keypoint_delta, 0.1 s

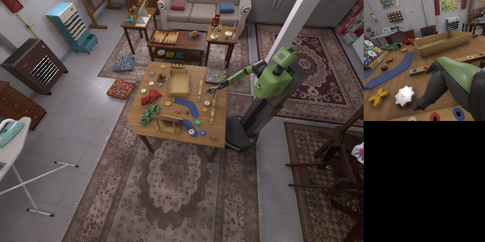R 287 1419 1137, -39 71 -58, -83 0 56, 60, tips 15 -4 124, 15 98 125, 6 43 74, -10 40 66. Base. Camera 1482, -2 87 49, 100 3 0

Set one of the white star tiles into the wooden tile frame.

R499504483493500504502500501t500500500m500500499r500500500
